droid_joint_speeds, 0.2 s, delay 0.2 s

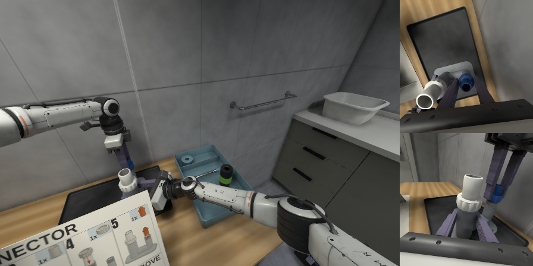R joints 60 -1 -90 56 -36 19 -86, 514 270 74, 16 94 -31, 99 -17 0, 51. L joints 100 33 -114 58 108 -79 129, 600 302 133, 0 0 -100, 95 31 0, 45. Torso joints 376. Base. Camera 160 0 567, 85 0 -53, 0 -100 0

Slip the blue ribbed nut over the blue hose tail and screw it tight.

[0.00, -0.01, 0.00, -0.01, 0.00, 0.01, 0.00, 0.77, -0.04, -0.01, 0.00, -0.02, -0.01, 0.03, -0.01, 0.72, 0.000, 0.000, 0.000, 0.00]
